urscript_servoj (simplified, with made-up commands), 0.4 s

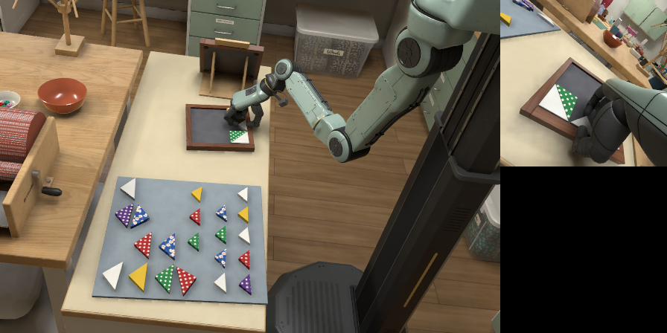R joints 58 13 89 32 -83 -60, 451 -371 20, 0 0 -100, 100 6 0, 12, tips 22 34 129, 23 78 131, 8 53 83, -13 50 73. Torso joints 671. Base. Camera 514 1056 1169, -6 -73 -68, -99 -4 13
servoj([1.0113, 0.2253, 1.5483, 0.5627, -1.4480, -1.0465])
rq_move(228)
set_thumb([0.022, 0.034, 0.129])
set_index([0.023, 0.078, 0.131])
set_middle([0.008, 0.053, 0.083])
set_ring([-0.013, 0.050, 0.073])
set_torso([0.671])
set_base([0.000, 0.000, 0.0000])

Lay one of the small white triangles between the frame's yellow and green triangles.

rq_move(225)
set_thumb([0.022, 0.033, 0.129])
set_index([0.023, 0.079, 0.131])
set_middle([0.008, 0.052, 0.083])
set_base([0.000, 0.000, 0.0001])
